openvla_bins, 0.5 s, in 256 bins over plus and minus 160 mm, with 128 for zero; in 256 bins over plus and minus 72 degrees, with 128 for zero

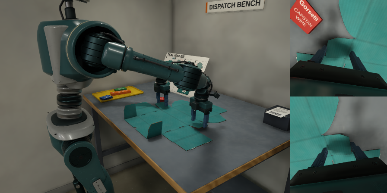R 273 127 1092, 1 93 37, 50 31 -81, 73. L 108 39 1362, 6 96 29, 50 22 -84, 74. Base. Camera 519, -3 -94 -33

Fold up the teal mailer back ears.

119 95 130 135 126 132 161 134 102 105 121 129 124 161 128 128 128
